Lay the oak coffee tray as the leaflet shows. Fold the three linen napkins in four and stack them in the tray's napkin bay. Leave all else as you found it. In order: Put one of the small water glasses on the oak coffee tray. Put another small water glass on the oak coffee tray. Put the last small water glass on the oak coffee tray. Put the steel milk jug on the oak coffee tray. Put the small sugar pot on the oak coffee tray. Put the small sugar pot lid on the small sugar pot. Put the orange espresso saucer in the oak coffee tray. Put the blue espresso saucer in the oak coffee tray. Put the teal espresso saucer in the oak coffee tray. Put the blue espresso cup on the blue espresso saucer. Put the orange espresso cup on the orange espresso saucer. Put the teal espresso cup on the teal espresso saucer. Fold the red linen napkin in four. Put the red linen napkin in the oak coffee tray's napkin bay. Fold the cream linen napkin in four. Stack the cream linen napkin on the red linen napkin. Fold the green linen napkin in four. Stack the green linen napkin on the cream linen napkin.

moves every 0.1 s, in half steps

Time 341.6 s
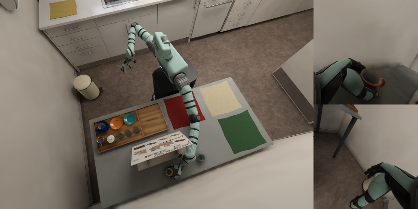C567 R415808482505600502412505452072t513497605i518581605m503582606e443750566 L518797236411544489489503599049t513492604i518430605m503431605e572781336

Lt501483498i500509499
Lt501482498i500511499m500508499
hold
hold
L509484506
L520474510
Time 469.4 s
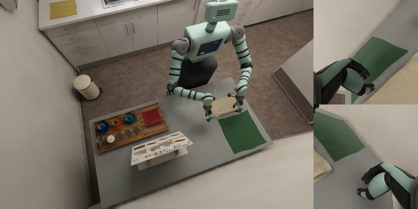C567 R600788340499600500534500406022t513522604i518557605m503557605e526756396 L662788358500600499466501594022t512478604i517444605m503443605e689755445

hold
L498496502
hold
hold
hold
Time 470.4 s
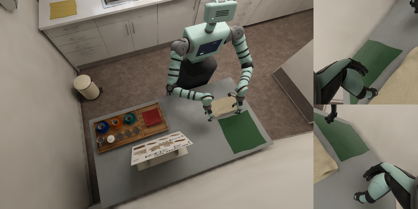C567 R602788344499600500546500411048t513509605i518570606m503570606e525756396 L661788358500600500479500598049t512491604i518430605m503430605e692753446

R524500535500470500500 L503500505500532500500
R524500535500468498500 L503500505500534500500
R524498535500468498500t500499500 L503498505500532502500
R524498535500468500500 L503498505500532502500
R524500535500468500500 L503498505500532500500
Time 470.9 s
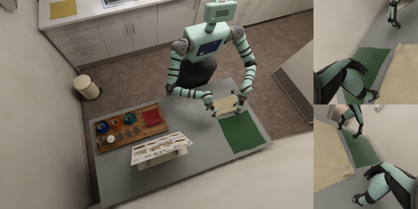C567 R609789353499600499570500429054t513506604i518572605m503572605e524756396 L662789359500600500511500599054t512494604i518428605m503428605e698750448

R524500535502468500500 L503500505500532500500
R524500535502468500500 L503500505500532500500
R524500535500468498500 L501500506500532500500
R526498535500468498500 L503500507500534500500
R524498535500468500500 L503498505500534502500
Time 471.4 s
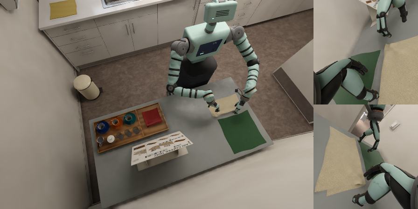C567 R616790362500600499589500454054t512506604i518572605m503572605e526755395 L663790360500600500541500591054t512494604i518428605m503428605e701747449

R524500535502468500500 L504498503500532502500
R524500535502468498500 L501500504500532500500
R526500533500468498500 L501500506500532500500
R532504535500468500500 L497502506500532500500
R540506534500470500500 L491504506500532500500
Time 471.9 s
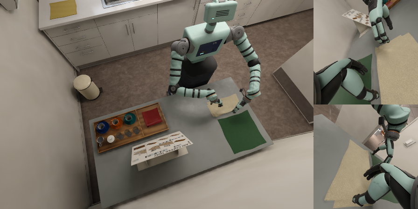C567 R624791372500600500599500483054t512506604i518572605m503572605e531754393 L664791360499600499567501574054t512494604i518428605m503428605e700745447

R547508531500470500500 L486508508500532500500
R553510530500468498500 L482510507500532500500
R555510531500468498500 L480512508500534500500
R555510531500468498500 L480512508500534500500
R553512532500468498500 L480510508498532500500
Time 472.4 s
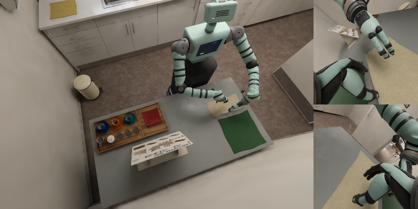C567 R639795380501600500599499514054t512506604i518572605m503572605e546753392 L659795362499600500587501549054t512494604i518428605m503428605e696746442

R549512530500472500500 L480512508498530500500
R539518522500478500500 L484520507500522500500
R526524515500486498500 L489524504500514500500
R511526508498494498500 L495526503500508500500
R501522504 L497524504
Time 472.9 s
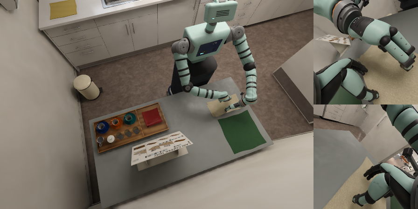C567 R649801385501600500595499532054t512506604i518572605m503572605e557753395 L656801363498600499595502531054t512494604i518428605m503428605e690748439

R498512502 L498512502
R498502502500500500500
L498496502
R498496502
hold
hold
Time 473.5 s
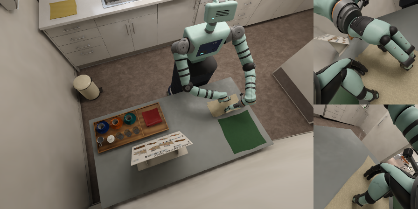C567 R649803385501600500595499532054t512506604i518572605m503572605e557754396 L656803363499600499595502531054t512494604i518428605m503428605e690748439

R496496501
L496496501
hold
hold
R498498500
hold
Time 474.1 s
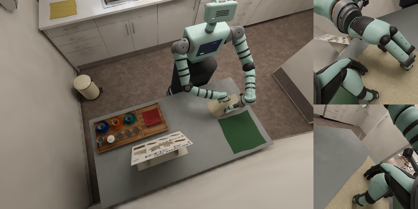C567 R648803385501600500595499532054t512506604i518572605m503572605e557754396 L656803363499600499595502532054t512494604i518428605m503428605e690748439

R498498502 L498500502
R498502502 L498504502
R498504502 L499508504
R500502502 L500508502
R500500502 L500508502
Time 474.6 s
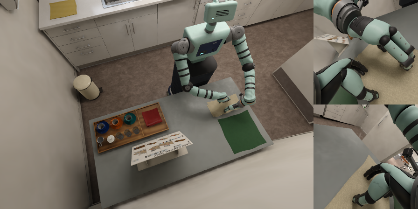C567 R648804385501600500595499532054t512506604i518572605m503572605e557754396 L656804363499600499595501532054t512495604i518428605m503428605e689749439

R498502502 Lt501499500
hold
R500502500t501500500m501501500 L502504502m500499501
hold
hold
Lt501498501
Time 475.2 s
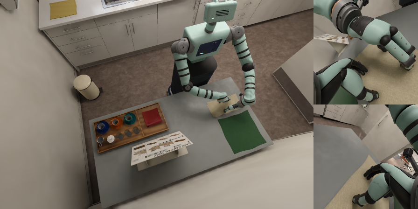C567 R648804385501600500595499532054t512506604i518572605m504572605e558754396 L656804363499600499595501532054t512494604i518428605m503428605e689749439

Rt501501500m500501500
Lt502498501
Ri500501500
hold
Rt500506500i500495500m500495500 Lt501496500i500506500m500505500
Ri500495500 L500504502
Lm500505500
Rt500506500i500495500m500495500 Lt500496500i500505500m500505500
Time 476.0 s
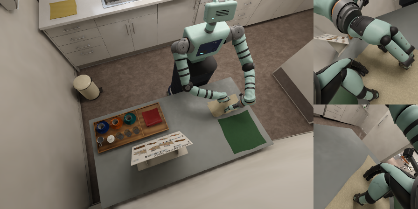C567 R648804385501600500595499532047t512509604i518569605m504568605e558754396 L656804363499600499595501532048t513494605i517433605m504432605e689749439

Ri500495500m500495500 Li500505500m500505500
Ri500495500m500495500 L499502504t500496500i500505500m500505500
Rt501505500i500495500m500495500 Lt500495500i500505500m500505500
Ri500495500m500495500 L500504502i500505500m500505500
R498500502i500495500m500495500 Lt501495500i500505500m500505500
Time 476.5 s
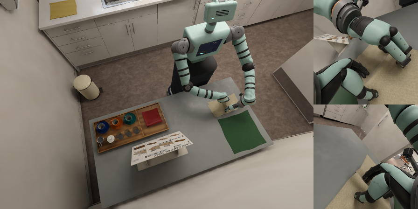C567 R648804385501600500595499532036t513513604i518562605m504561605e558754396 L656804363499600499595501532039t512492605i517441605m504439605e689749439

Rt500504500i500495500m500495500 Li500505500m500505500
R498502502t500504500i500495500m500495500 Lt501495500i500505500m500505500
Rt500504500i500494500m500495500 Lt501494500i500505500m500505500
Rt500504500i500494500m500495500 Lt500494500i500505500m500505500
Rt500504500i500494500m500495500 L500502502t500494500i500505500m500505500
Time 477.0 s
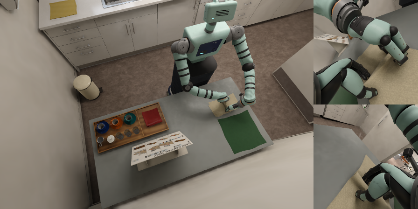C567 R648804385501600500595499532025t512517604i518555606m504554605e557754396 L656804363499600499595501532029t512489604i517448605m504446605e689749439

R498502500t500505500i500494500m500495500 Lt500494500i500505500m500505500
Ri500494500m500495500 L500504502t500493500i500505500m500505500
Rt500505500i500494500m500495500 Lt500493500i500505500m500505500
Rt500505500i500494500m500495500 Lt500493500i500506500m500505500
Rt501505500i500493500m500495500 Lt500493500i500506500m500505500
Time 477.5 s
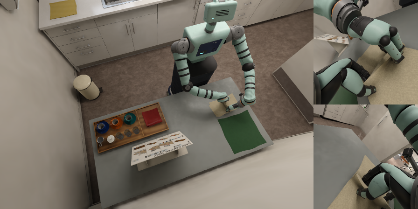C567 R648804385501600500595499532012t512523604i518547606m504547606e557754396 L656804363499600499595501532016t512483605i518454606m504453605e689749439

Rt501505500i500493499m500495500 Lt501493500i500506499m500505500
Rt500506500i500492498m500494500 Lt501492500i500507498m500505500
R498502502t500506500i500493498m500494500 L500504502t501492500m500505500
Rt501507500m500494500 Lt500496500m500505500
Rt502513496i499493497m500496497 Lt501490498i499504499m500503499
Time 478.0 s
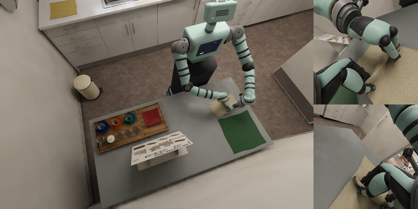C567 R648804385501600500595499532004t512525606i518542605m503541607e557754396 L655804363499600499595501531007t512479605i518460605m504459606e689749439

Rt503524491i498485493m501492495 Lt502479493i498511495m500506496
Rt504532486i497480489m501489493 Lt503469488i498517491m501509494
L500502502t503470488i497516491m501509495
Ri498482490 Li496514492
L502502500t504471488i497516491
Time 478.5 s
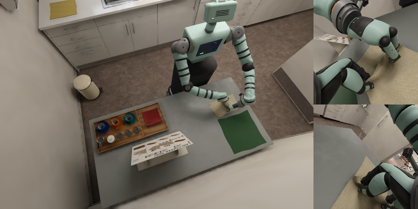C567 R648804385501600500595499532000t512528605i518540605m504540605e558754396 L655804363499600499595502532000t512474604i518462604m503461605e689749439

Lt504471488m501509496
hold
Lm501510495
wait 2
Lt504471487
hold
R498496502 L500498502
R497490504 L500492502
R497480506 L499482504500500498500
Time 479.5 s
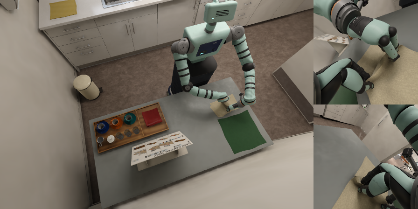C567 R648803385501600500595499532000t512528605i518540605m504540605e557754396 L656804363499600499595502532000t512474605i518461604m503461605e689749439

R497474507500502502500 L497472506
R496468511 L496468511502500498500
R495466513 L495466515
R493466515 L493464515
R493466515 L495466515
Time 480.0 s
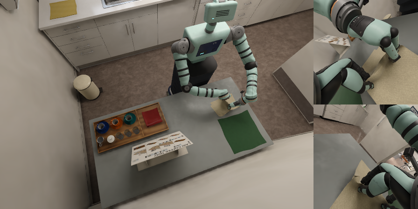C567 R647796387500600500595500531000t512528605i518540605m504540605e555752393 L655795366500600500595500532000t512474605i518461604m503461605e694746441

R493466515 L493466515500500500500
R493466517 L495466515
R493470515 L495470515
R493474513 L495474513
R496480509 L494480509
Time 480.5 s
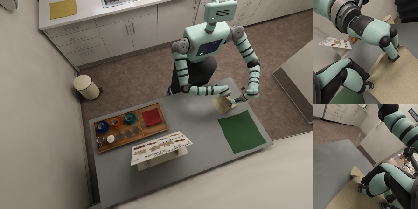C567 R646787391500600500595500531000t512528605i518540605m504540605e553749391 L654788369500600500595500532000t512474605i518461604m503461605e699744443

R497486507 L497486506
R497490504 L497490504
hold
hold
R497492506 L497492506
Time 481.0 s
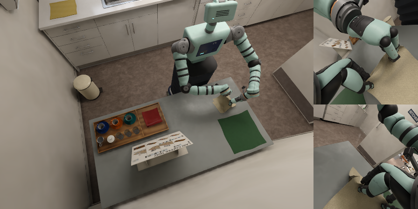C567 R646786391500600500595500531000t512528605i518540605m504540605e553749390 L653786370500600500595500532000t512474605i518461604m503461605e699743444

R496484509 L497484507
R494474511 L496476509
R494468511 L496468511
R493464513 L493464515
R493462515502498500500 L493460515
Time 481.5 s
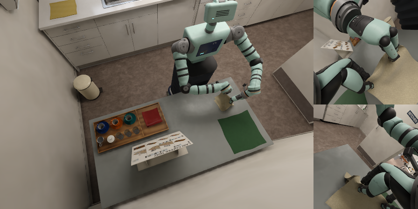C567 R645779394500600500595500531000t512528605i518540605m504540605e552746388 L652779373500600500595500532000t512474605i518461604m503461605e702741445

R493460517 L493460515
R492460519 L493460517
R492462521 L494462521
R492466523 L492464523
R491468527 L489468524
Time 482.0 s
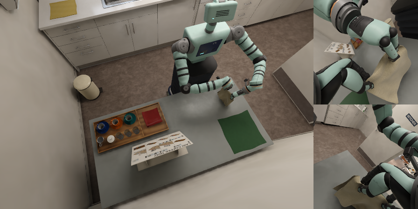C567 R643769399500600501595500532000t512528605i518540605m504540605e551741385 L651769378500600500595500532000t512474605i518461604m503461605e706736446

R489468528 L489468528
R489468528 L490468531
R489470528e501492496 L489470528
R489474526 L489474524
R490478520 L492478521
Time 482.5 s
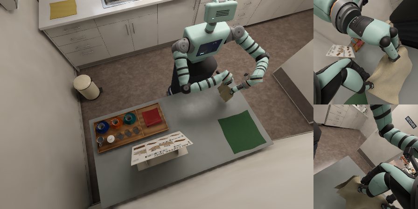C567 R641762406500600500595500532000t512528605i518540605m504540605e551738383 L648762385500600500595500532000t512474605i518461604m503461605e710732449

R493482515 L493484517
R496488511 L494488511
R497492507 L497492506
hold
hold
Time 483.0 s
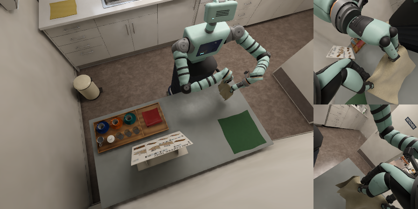C567 R640759409500600501595500532000t512528605i518540605m504540605e551736383 L648759387500600500595500532000t512474605i518461604m503461605e711731450

hold
hold
hold
hold
hold
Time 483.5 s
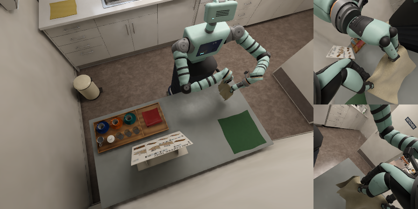C567 R640759409500600501595500532000t512528605i518540605m504540605e551736383 L648760387500600500595500532000t512474605i518461604m503461605e711731450

hold
hold
hold
hold
hold
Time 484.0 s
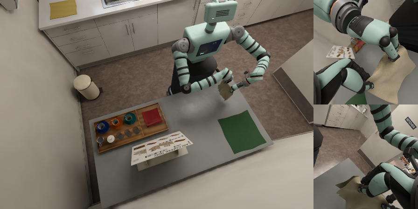C567 R640759409500600501595500532000t512528605i518540605m504540605e551736383 L648760387500600500595500532000t512474605i518461604m503461605e711731450

hold
L498496502
hold
B500497500
B500491500
B500484500
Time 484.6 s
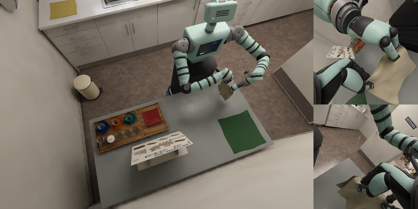C567 R639759408500600501595500532000t512528605i518540605m504540605e549736382 L647760387500600500595500532000t512474605i518461604m503461605e710731449

B500476500
B500468500
B500460500
B500454499
B500448499
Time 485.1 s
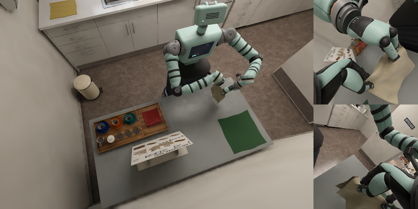C567 R620759402500600501595500532000t512528605i518540605m504540605e531736376 L628759381500600500595500532000t512474605i518461604m503461605e691731443

B500443500
B499438500
B499435500
B500433500
B500431499
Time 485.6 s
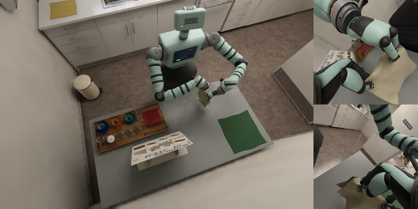C567 R587759391500600501595500532000t512528605i518540605m504540605e498736366 L595759370500600500595500532000t512474605i518462604m503461605e659731432

B500430499
B500431500
B499433500
R499498504498500500500 B499436500
Li497517490 B500439500
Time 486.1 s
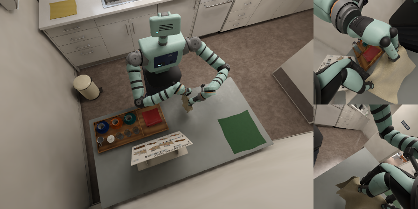C567 R551759380500600500595500532000t512528605i518540605m504540605e462736354 L558759358500600500595500532000t512474605i518462604m503461605e623731421

B500443499
Lt504470487 B500448499
B500454500
B500461500
B500468500
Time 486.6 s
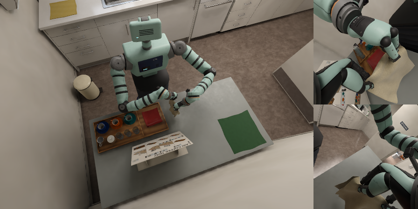C567 R524759371500600500595499532000t512528605i518540605m504540605e436736346 L532759349500600500595500531000t512474605i518461604m503461605e597731412

B500476500
B500484500
B500492500
hold
hold
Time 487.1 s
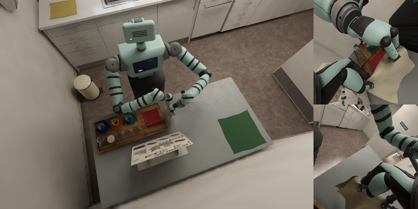C567 R517759368500600500595500532000t512528605i518540605m504540605e429736343 L525759347500600500595500531000t512474605i518461604m503461605e589731410

hold
hold
R494496501
hold
hold
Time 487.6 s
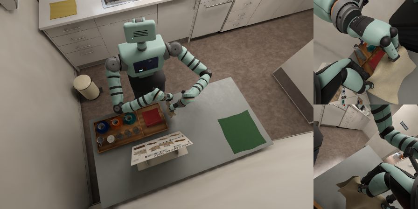C567 R518759369500600500595500532000t512528605i518540605m504540605e428736343 L525759347500600500595500531000t512473605i518461604m503461605e589731410

hold
hold
hold
hold
hold
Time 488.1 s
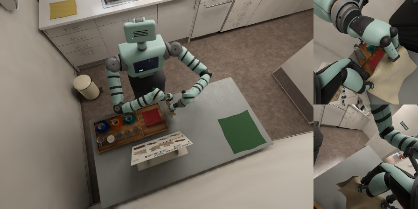C567 R518759369500600500595500532000t512528605i518540605m504540605e429736343 L525759347500600500595500531000t512473605i518461604m503461605e589731410

hold
hold
hold
hold
hold
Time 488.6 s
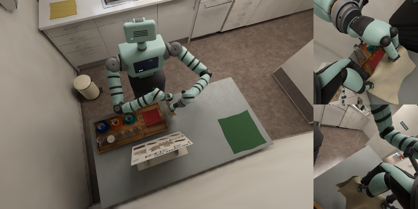C567 R518759369500600500595500532000t512528605i518540605m504540605e429736343 L525759347500600500595500531000t512473605i518461604m503461605e589731410

hold
hold
hold
hold
hold
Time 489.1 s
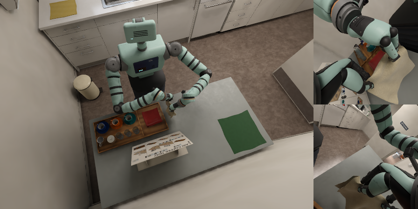C567 R518759369500600500595500532000t512528605i518540605m504540605e429736343 L525759347500600500595500531000t512473605i518461604m503461605e589731410

hold
hold
hold
hold
hold
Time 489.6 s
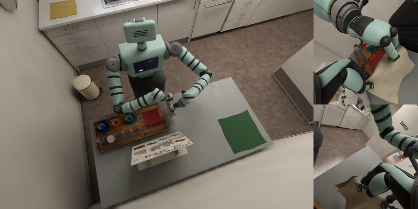C567 R518759369500600500595500532000t512528605i518540605m504540605e429736343 L525759347500600500595500531000t512473605i518461604m503461605e589731410

hold
hold
R498502502 L498502502
R496508501 L496508501
R496516501 L496516499
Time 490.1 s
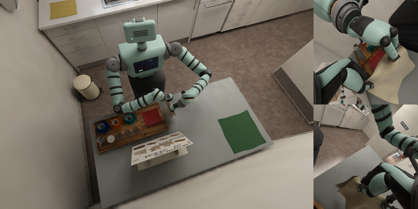C567 R518761369500600500595500532000t512528605i518540605m504540605e428737344 L525761347500600500595500531000t512473605i518461604m503461605e589732410

R496522499 L496522499
R496526499 L494524499
R496526499 L494526499
R496528499 L496528499
R494528499 L494528499
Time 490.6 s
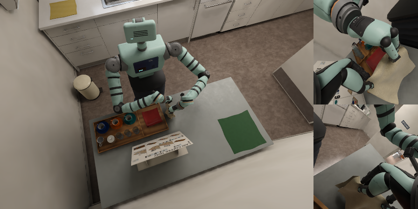C567 R517769368500600500595500532000t512528605i518540605m504540605e426742346 L524769346500600500595500531000t512473605i518461604m503461606e587736411

R492528499 L492528499
R490524498 L490524498
R486518497 L485518495
R480512496 L479512494
R473508493 L475506493
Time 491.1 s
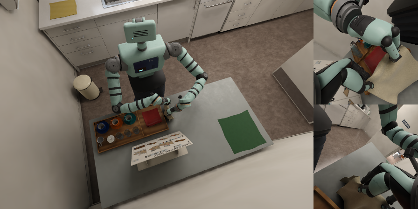C567 R514775367500600500595500532000t512528605i518540605m504540605e422746348 L521775345500600500595500531000t512473605i518461604m503461606e584740409

R469504492 L471502492
R469500492e471506503 L469502492
R469502492e471506503 L467502492
R469502492e471502503 L467500492
R467502490e469500502 L469500492
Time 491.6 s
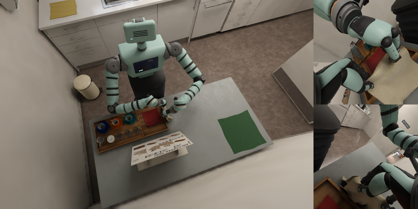C567 R505777364500600500595500532000t512528605i518540605m504540605e414747348 L512777342500600500595500531000t512473605i518461604m503461606e579742404

R469502492e469502504 L469502492
R469504492 L469504492500500498500
R469506492500500498500 L471504492501500496500
R471508492501500496500 L471508492501498494500
R471510492501500496500 L469508492501498494500
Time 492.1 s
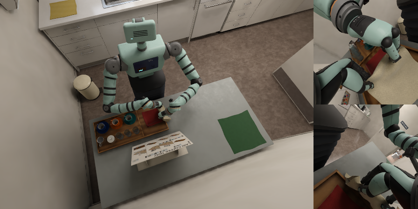C567 R497779361502600500595498532000t512528605i518540605m504540605e404748350 L504779339503600502595496532000t512473605i518461604m503461606e573742399

R471510492501500496500 L471508492501500494500
R471510492503500494500 L471510492501500494500
R471510492503500494500 L471510492501500494500
R471510492501500496500 L471510492501500492500
R471510492501500496500 L471508492501500492500
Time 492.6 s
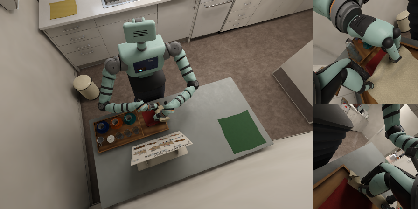C567 R489782358507600502595493531000t512528605i518540605m504540605e394750354 L496782337510599504594489532000t512473605i518461604m503461606e566742393

R471510492501500494500 L471510492501500492500
R473510493501500494500 L471510492501500492500
R473510493503500494500 L473510493501500492500
R471510492503500493500 L473510493502500490500
R471512492501500492500 L471508492502500490500
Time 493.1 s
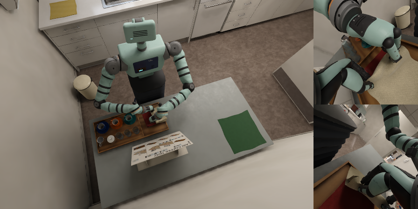C567 R481786356514599505594485531000t512528605i518540605m504540605e385751360 L488786334518598506593481531000t512474605i518462604m503461606e557741387

R471512492501500494500e473510525 L471510492502500490500
R473512493503500494500 L473510493502500490500
R475512493501500494500 L474514495501500492500
R477516494501500494500 L475514493501500492500
R478518496501500494500 L477516494501500492500
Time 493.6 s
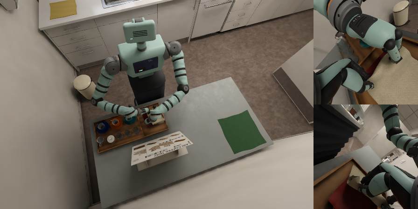C567 R474791353520598507593479531000t512528605i518540605m504540605e378753366 L481791332527596509591472531000t512474605i518462604m503461605e546739382

R478518496501500494500 L478518496501500494500
R478518496501500496500 L480518496501500494500
R482518497501500496500 L482516497501500494500
R486514497 L484512497501500496500
R490508498500500498500 L490508498500500498500
